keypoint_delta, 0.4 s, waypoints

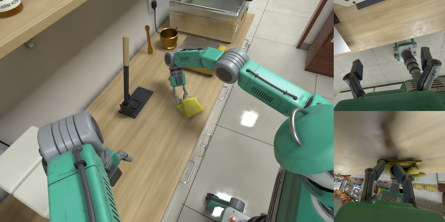R 38 801 658, 15 76 -64, 97 0 23, 21. L -154 480 145, 0 100 0, 48 0 88, 116. Base. Camera 828, -4 80 60, 100 4 0

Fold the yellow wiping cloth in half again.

R498498498520500505480500495 L500500500500500500500500500 B500500500
